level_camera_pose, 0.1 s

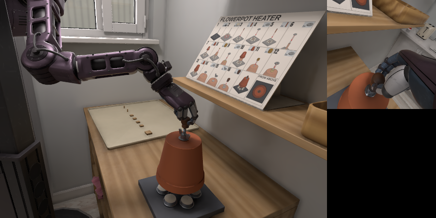R 76 241 540, 21 95 21, 78 -3 -62, 19, tips 13 23 104, 20 54 105, 6 55 105, -8 36 47, -18 35 43. Base. Camera 1319, 2 37 93, 100 -5 0
R519560385521595521578497438019t500500500i500500500m500500500r500500500l500500500 B500500500

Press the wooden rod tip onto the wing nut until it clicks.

R519561385521596521578497438005t502523491i498488496m500489496r500499500l501499501
